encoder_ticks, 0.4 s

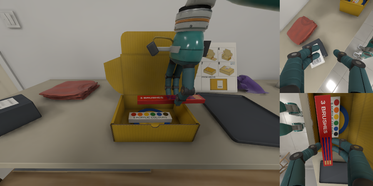R joints 75 44 -55 108 79 -101 75, 420 -97 933, 0 1 -100, 100 1 0, 25, tips 0 -21 145, 12 21 146, -12 22 146. L joints -19 72 40 117 101 -71 40, 361 435 999, 50 -41 -77, -80 -55 -23, 36, tips 0 27 146, 12 -26 146, -12 -25 146. Torso joints 477. Base. Head 0 28. Camera 199 0 1059, 88 0 -47, 0 -100 0
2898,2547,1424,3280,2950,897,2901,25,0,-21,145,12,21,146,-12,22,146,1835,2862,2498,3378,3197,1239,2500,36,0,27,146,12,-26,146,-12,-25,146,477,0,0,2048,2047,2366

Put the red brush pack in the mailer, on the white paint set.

2940,2446,1399,3164,2925,907,2892,11,0,-12,142,12,16,145,-12,15,145,1834,2861,2498,3378,3197,1239,2500,36,0,27,145,12,-26,146,-12,-26,146,477,0,0,2048,2047,2365
